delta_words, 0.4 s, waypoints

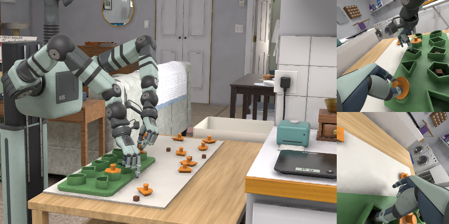R -116 502 1626, -6 99 8, 57 10 -82, 48, tips 12 -2 105, 12 81 105, 5 36 62, -8 33 55. L -93 474 1839, -39 90 -20, -56 -6 83, 3, tips 13 -27 104, 13 -49 105, 5 -37 61, -9 -34 55. Base. Camera 1305, 0 18 98, 100 -2 0

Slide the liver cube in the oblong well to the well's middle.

R right 1 away 4 tipright 1 close 1t500501500i500500500m501500499r500500499 L left 1 up 13 near 1 tipaway 2 cw 2 tipright 6 close 3t501488496i502511496m500500496r500500497 B500500500
